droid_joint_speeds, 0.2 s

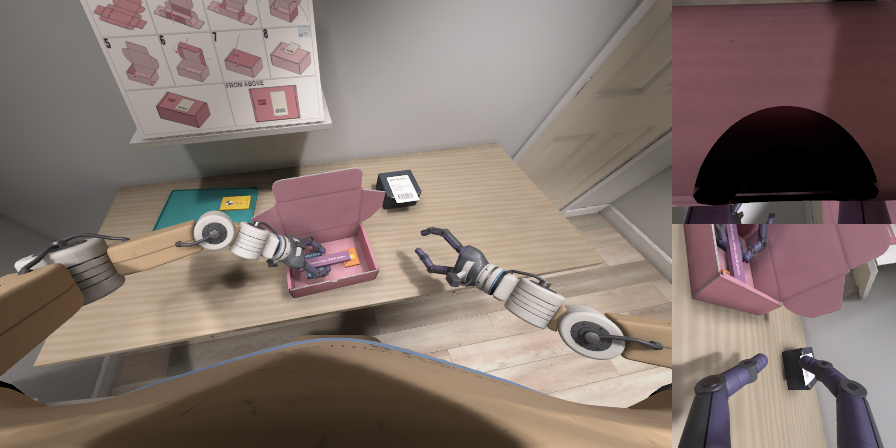R joints 27 68 -91 118 30 -8 71, 368 -225 964, 73 57 -38, 53 -12 84, 36, tips 0 -27 146, 0 26 146. L joints 45 30 -77 93 -39 -17 -41, 362 35 874, 16 -64 -75, 97 25 0, 44, tips 0 31 146, 0 -30 147. Torso joints 614. Base. Head 0 56. Camera 86 -1 1471, 56 0 -83, 0 -100 0

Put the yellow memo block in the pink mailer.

[0.00, 0.00, 0.00, 0.00, 0.00, 0.00, 0.00, 0.72, 0.000, 0.000, 0.000, 0.000, 0.000, 0.000, 0.19, 0.11, 0.13, 0.42, -0.33, -0.14, 0.41, 0.65, 0.000, 0.000, 0.000, 0.000, 0.000, 0.000, 0.000, 0.000, 0.000, 0.00, 0.00, 0.00]
